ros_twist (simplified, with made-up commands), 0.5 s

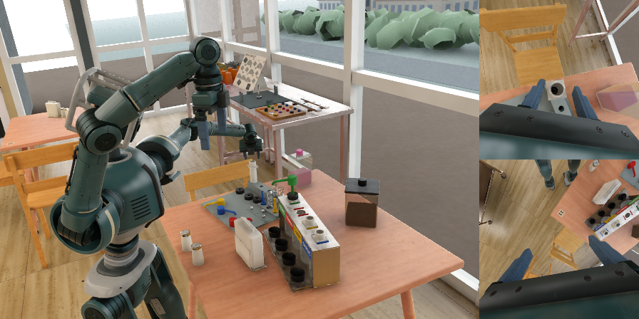R 406 -94 1466, 0 0 -100, 0 100 0, 110. L 196 860 1006, -14 54 -83, 96 26 0, 54. Base. Camera 788 -996 1804, -31 87 -38, 95 30 -8

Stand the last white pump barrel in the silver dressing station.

right_twist: {linear: {x: 0.000, y: 0.000, z: 0.000}, angular: {x: 0.00, y: 0.00, z: 0.00}}
right_gripper: {position: 0.110}
left_twist: {linear: {x: -0.003, y: 0.001, z: -0.028}, angular: {x: 0.00, y: 0.00, z: 0.01}}
left_gripper: {position: 0.054}
cmd_vel: {linear: {x: 0.000, y: 0.000}, angular: {z: 0.000}}
